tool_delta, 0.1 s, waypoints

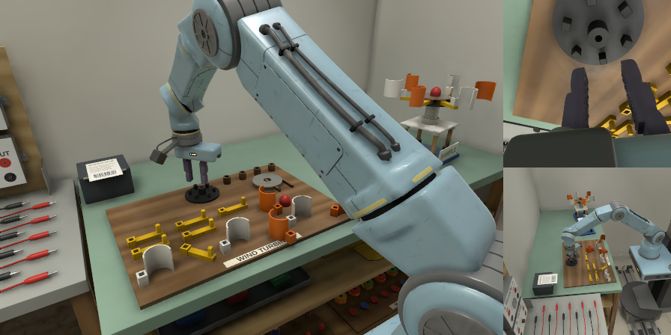R -156 350 717, 0 100 -1, 94 0 -35, 29. Base. Camera 417, -1 42 91, 100 3 0

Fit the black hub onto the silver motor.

R512502518500500499500 B500499500
